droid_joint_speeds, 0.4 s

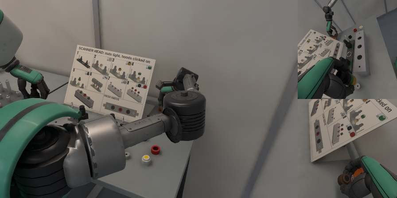R joints 100 42 -102 59 119 -51 -39, 670 -252 78, -1 -1 -100, 70 72 -1, 23, tips 15 27 124, 24 67 125, 7 64 125, -10 42 56, -22 42 51. L joints 125 84 -112 131 105 -55 -17, 396 192 152, 0 -1 -100, -49 87 0, 24, tips 15 -28 124, 24 -69 125, 6 -66 125, -10 -43 56, -22 -41 51. Torso joints 223. Base. Camera -136 -461 598, 82 29 -50, 37 -93 5

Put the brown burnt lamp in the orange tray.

[-0.10, -0.21, 0.10, -0.42, 0.08, -0.11, -0.22, 0.92, 0.003, 0.001, 0.000, -0.001, -0.002, -0.002, 0.000, 0.000, 0.000, 0.000, 0.000, 0.000, 0.000, 0.000, 0.000, 0.00, 0.00, 0.00, 0.00, 0.00, 0.00, 0.00, 0.91, 0.000, 0.000, 0.000, -0.001, 0.003, -0.002, 0.000, 0.000, 0.000, 0.000, 0.000, 0.000, 0.000, 0.000, 0.000, 0.000, 0.000, 0.000, 0.000]
